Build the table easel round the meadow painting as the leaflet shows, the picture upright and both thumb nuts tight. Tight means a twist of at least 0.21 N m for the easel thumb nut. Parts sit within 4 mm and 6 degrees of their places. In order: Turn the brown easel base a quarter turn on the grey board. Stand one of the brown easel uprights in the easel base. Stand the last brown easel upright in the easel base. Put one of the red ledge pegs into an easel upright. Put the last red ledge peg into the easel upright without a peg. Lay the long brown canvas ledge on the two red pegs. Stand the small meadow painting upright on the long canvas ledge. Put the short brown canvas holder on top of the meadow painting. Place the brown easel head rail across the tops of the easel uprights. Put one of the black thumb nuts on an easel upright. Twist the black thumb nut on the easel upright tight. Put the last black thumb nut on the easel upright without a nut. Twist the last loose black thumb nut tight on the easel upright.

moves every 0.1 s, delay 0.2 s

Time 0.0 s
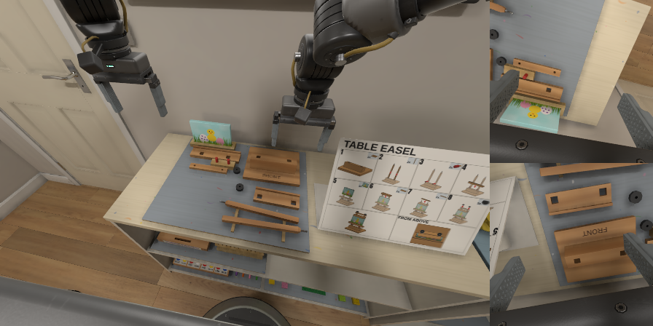C547 R532582348500600500401500516110e566484296 L433561356501600500401501516110e392491310

hold
B500500495
B500500481
R501500500 L501500500 B500500463
R503500500 B500500448
L504499501 B500500439
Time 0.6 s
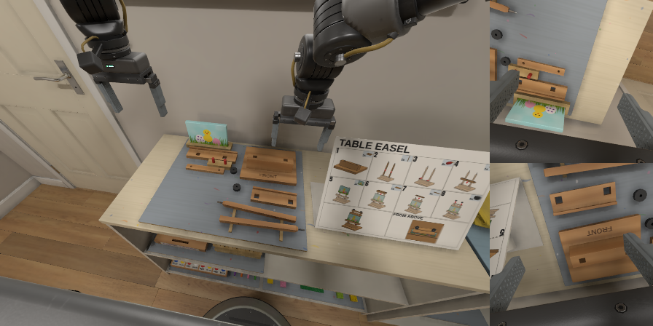C547 R533582348500600500401500516110e565484298 L433561356501600500401501516110e391491308

R503500499 B500500436
B500500441
L499500499 B500500450
R498499500 B500500465
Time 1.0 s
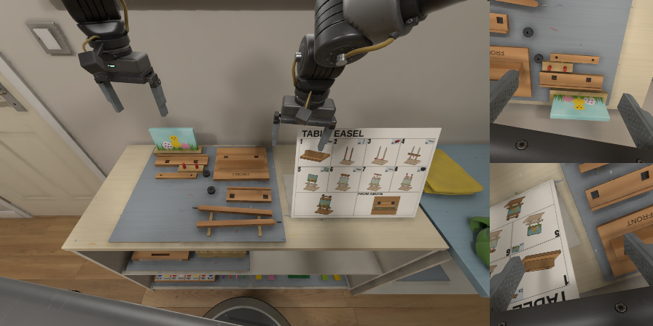C547 R533582348500600500401500516110e566484296 L433561357500600500401500516110e392491310

L498500499 B500500483
R497500500 L497500499
hold
hold
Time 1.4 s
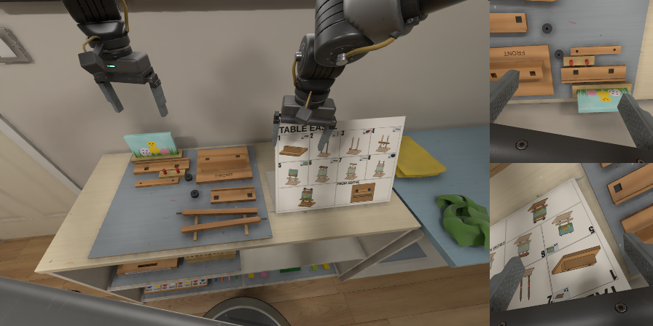C547 R532582348500600500401500516110e565484296 L433561356500600500401500516110e392491310

hold
hold
hold
hold
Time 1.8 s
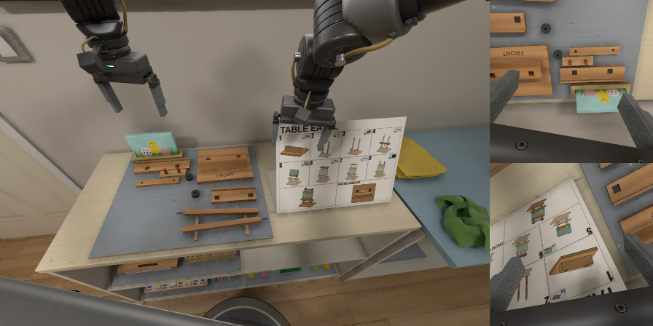C547 R532582348500600500401500516110e565484296 L433561356501600500401501516110e392491310

hold
R500501500 L500501500
R501507500e500507500 L501507500e500507500
R501516500e500516500 L501516500e500516500
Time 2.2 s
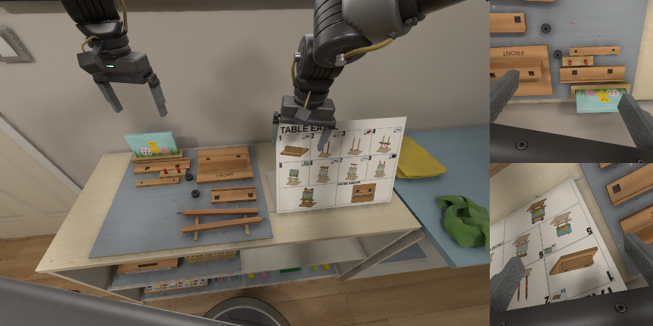C547 R532582348500600500401500516110e566484296 L433561356501600500401501516110e393491310

R500523500e500523501 L500523500e499523500
R499525500e500524501 L499525500e499524501
R499523500e500522500 L499523500e499523500
R500516499e500518498 L500516500e501518499
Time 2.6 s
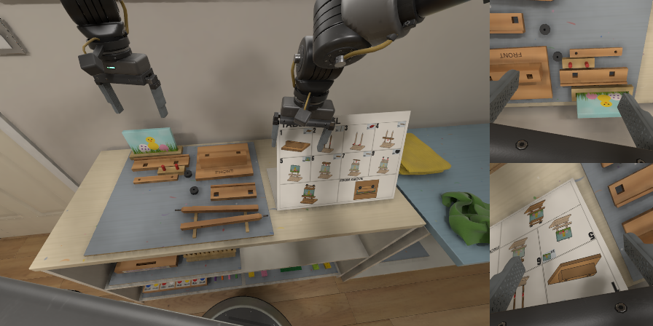C547 R532583348500600500401500516110e566485297 L433562356501600500401501516110e392491310

R501507499 L501507499
hold
hold
R500501500
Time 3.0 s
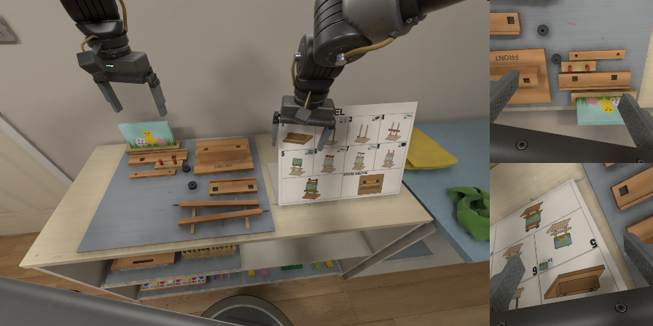C547 R532582348500600500401500516110e566484296 L433561356501600500401501516110e392491310

hold
L500501501500500500460
L506506504499505500460e508499503
L516515510498513500460e520496507
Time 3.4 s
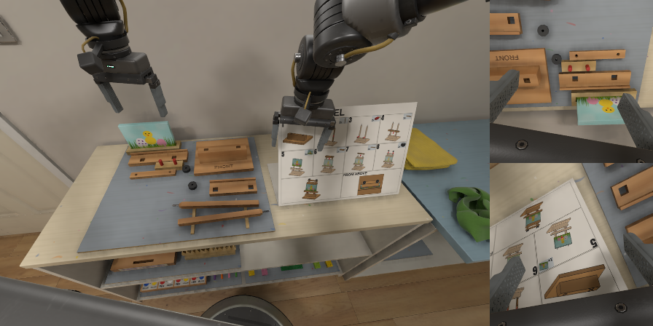C547 R532582348500600500401500516110e566484296 L433562357501600500401501516106e392491310

L529523517498521499465e532498516
L538528524497525499500e540505525
L543531528497528498500
L545532529496529498500
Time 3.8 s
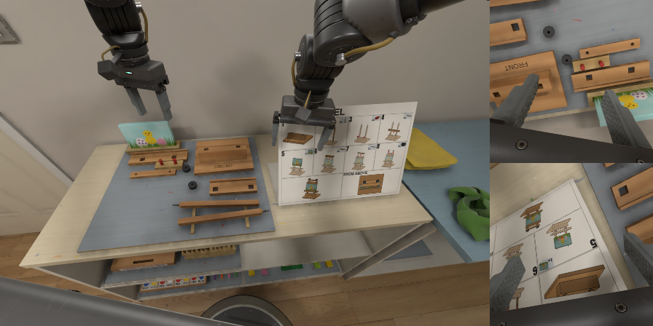C547 R532582348500600500401500516110e566484296 L443569363501600496408502540064e404491316

L545532529497529497500
L545532528497529497500
L543534526497530497500e552532525
L540537524497530496500e550538523
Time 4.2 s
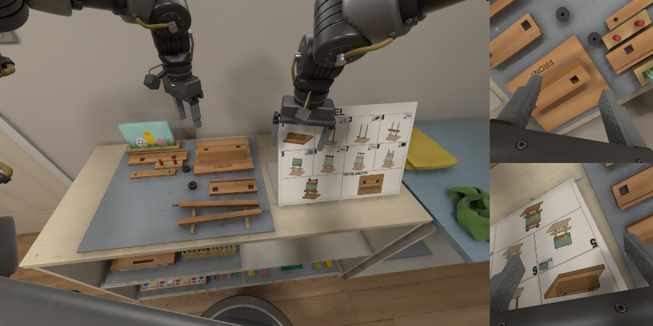C547 R532582348500600500401500516110e566484296 L461582374501600490432508573064e426499328

L533540519497530495500e542541520
L525542514497528495500e534540515
L516538508498524496500e523534511
L509532503498520496500e512527508
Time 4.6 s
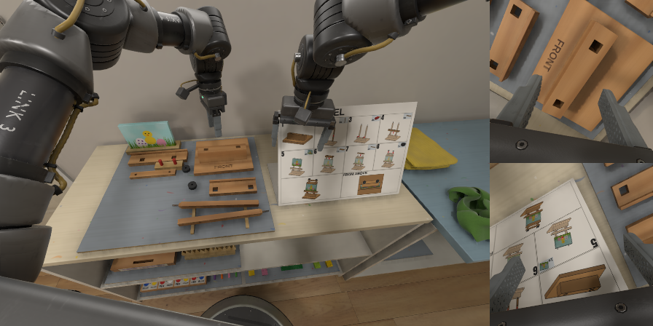C547 R532582348500600500401500516110e565484296 L475598382502599485468515594064e444515336

L504521500499513497500e504518506
L501510499e500507503
L500502500
hold
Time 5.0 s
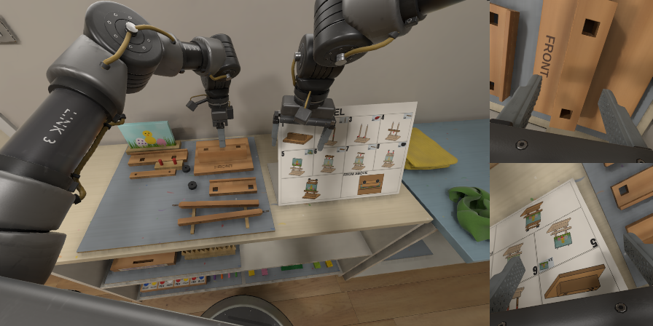C547 R532582348500600500401500516110e566484296 L477608383502598482488518598064e448523339

hold
L499511499
L498522498
L498527498
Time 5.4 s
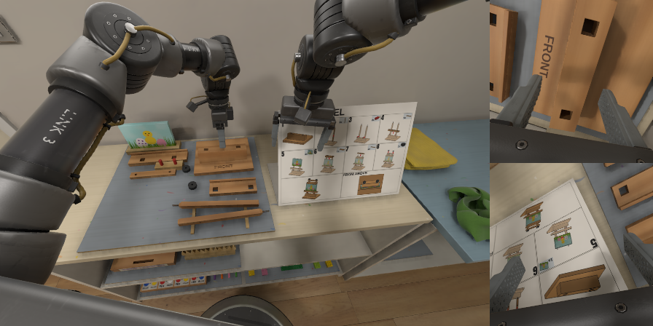C547 R532582348500600500401500516110e566484296 L477609383502598483488518598064e447523339

L499523499e495518505
L500521498e496519505
L500518498501501501500
L500511499
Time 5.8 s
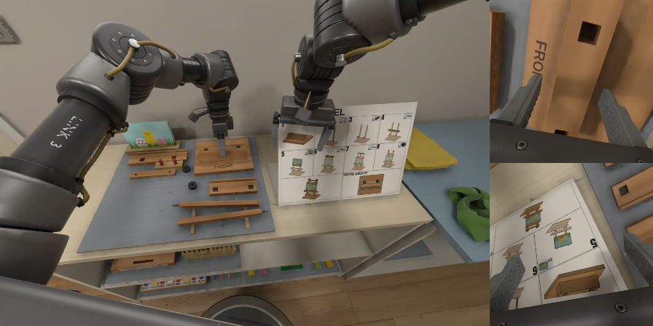C547 R532582348500600500401500516110e566484296 L477619382502598482488518598064e445531341

L500505499500500500500
hold
L500499500500500500460
L500499500500500500460
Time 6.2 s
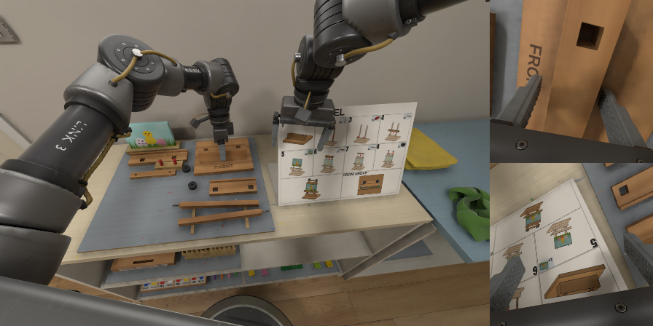C547 R532582348500600500401500516110e566484296 L477622382502598483488517598064e445533342

L500500500500500500460
L500500500500500500460
L500500500500500500460
hold
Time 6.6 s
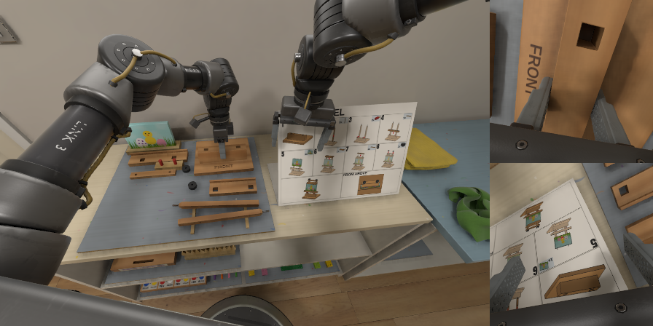C547 R532582348500600500401500516110e566484296 L477622382502598483488517598040e445533342

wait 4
L500487500
L500474500
L501464501501501500500
L501462499501504500500
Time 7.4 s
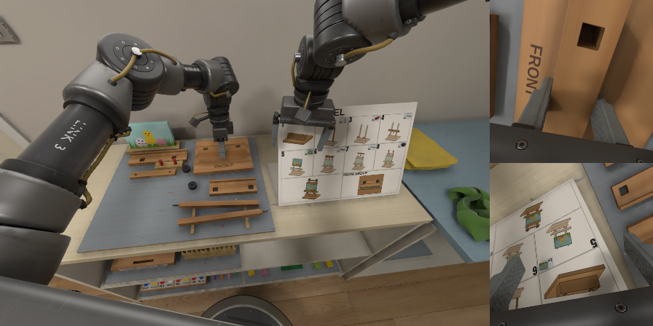C547 R532582348500600500401500516110e566484296 L476616382502598482488518598040e445530340

L500467499502511500500
L499474500502517499500
L499480501502521499500
L499481501502522499500
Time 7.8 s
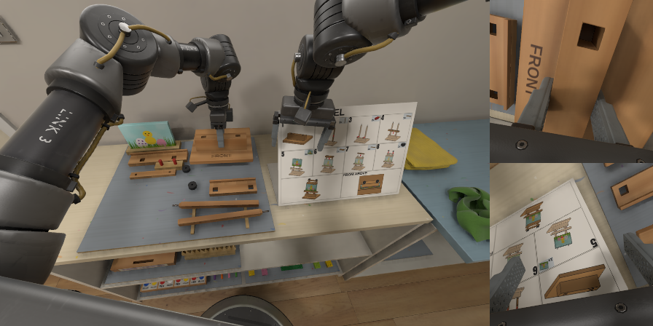C547 R532582348500600500401500516110e566484296 L476606382500599484502516599040e446522338

L499483501502523500500
L499485500502523500500
L499489500502522500500
L498491501502522500500e503495498
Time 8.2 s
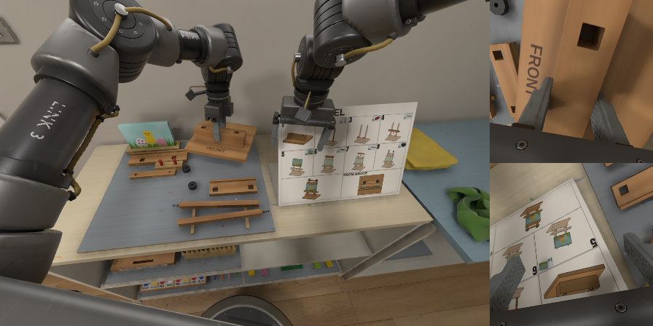C547 R532582348500600500401500516110e566484296 L476600382495599487538514592040e449516336

L498494501501522501500e503499498
L499495501501523501500
L499498500501523501500
L499500500500523500500e500500500
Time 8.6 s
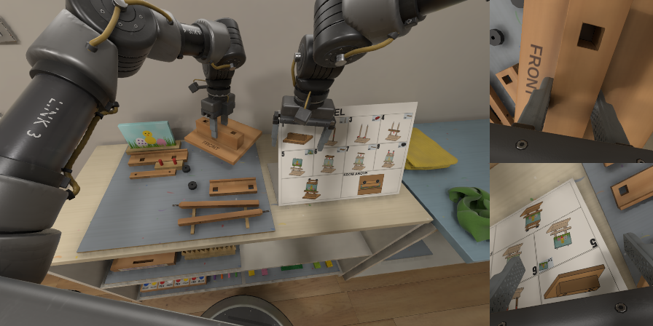C547 R532582348500600500401500516110e566484296 L475598383491599491565513575040e450514335

L498503500500522501500
L498506500500522501500e499504502
L499508500500523501500e501505503
L499510500499523501500e499507503
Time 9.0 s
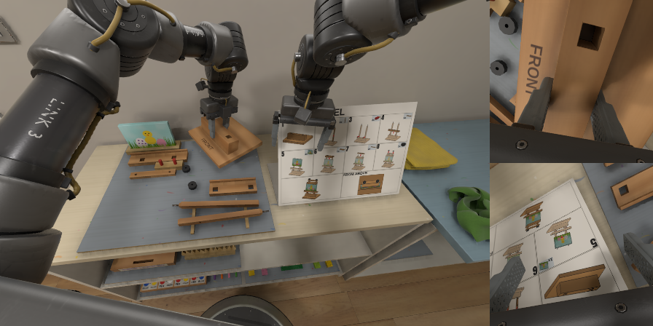C547 R532582348500600500401500516110e566484296 L475601383487599494586514549040e450514335

L499512500499522501500e500507503
L499513500499520501500
L500512500500517501500
L500510500500514501500e499509504
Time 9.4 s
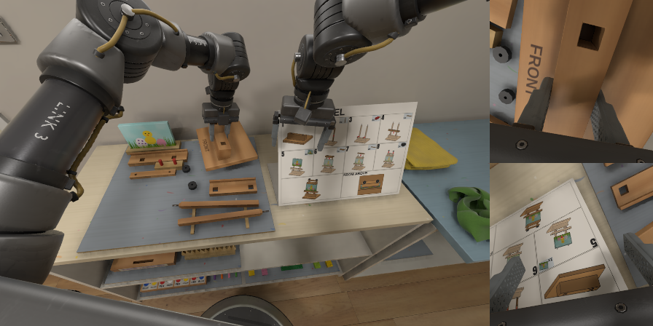C547 R532582348500600500401500516110e566484296 L474606383484599497596516524040e450517336

L500504499
L500500499500502500500
hold
hold
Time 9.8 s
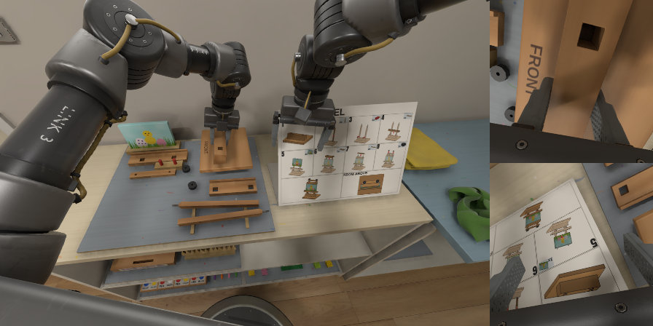C547 R532582348500600500401500516110e566484296 L474610384483598499598517512040e450520337

hold
hold
L500497499500501500500
L500496499
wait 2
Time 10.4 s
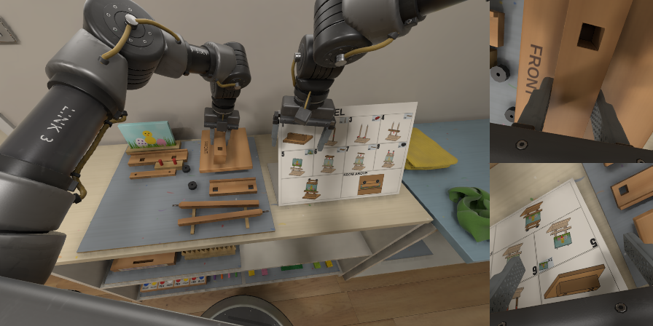C547 R532582348500600500401500516110e566484296 L474610384482598499598518511040e450520337

hold
L501507499
L501517499499500499500
L500523499
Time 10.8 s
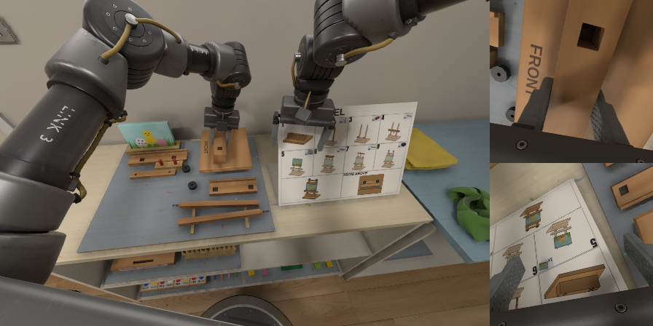C547 R532582348500600500401500516110e566484296 L474612384483598499598517511040e450521337

L500520500
L501514499
L501507499
L501504499e499510503
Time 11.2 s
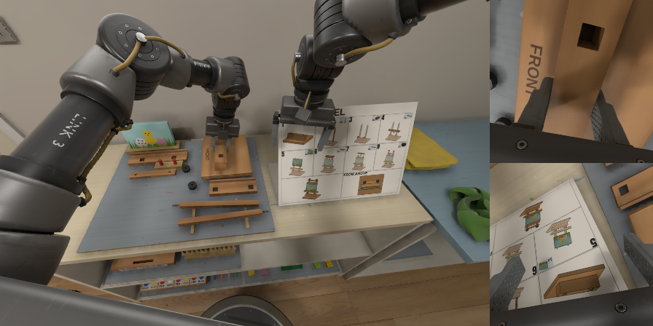C547 R532582348500600500401500516110e566484296 L474620383483599498598517511040e450527339

L500504499e499509503
hold
hold
hold
